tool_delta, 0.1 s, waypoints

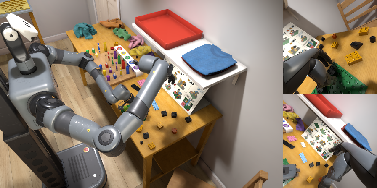R 98 707 742, -1 100 0, 73 0 68, 96, tips 17 -13 122, 29 106 123, 6 107 125, -18 107 121. L -5 1008 784, 2 100 1, -100 2 1, 43, tips 17 -17 123, 26 -77 124, 6 -76 124, -13 -41 62. Base. Camera 1045, 0 72 69, 100 -1 0

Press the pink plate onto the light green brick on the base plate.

R500499500t500500500 L499500482499500499502t500502500i500499500m500499500r500500503 B500500499
